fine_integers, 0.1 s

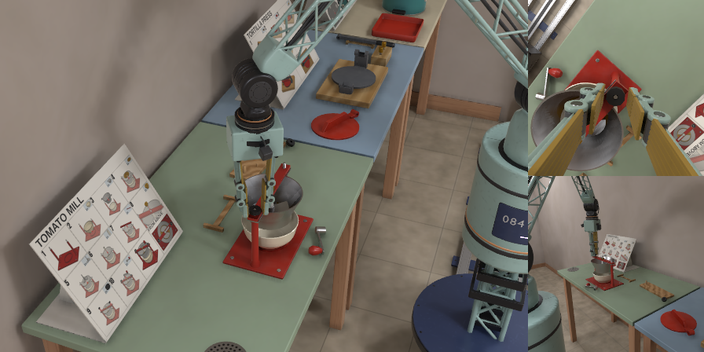R 519 -624 207, 0 -1 -100, 56 -83 0, 38. Base. Camera 1757 -106 1270, -75 -30 -59, -37 93 0
51927,-62390,20729,29966,9242,-57,3779,0,0,0

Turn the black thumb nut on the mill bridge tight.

51927,-62390,20729,27901,14302,-40,3783,1,1,0
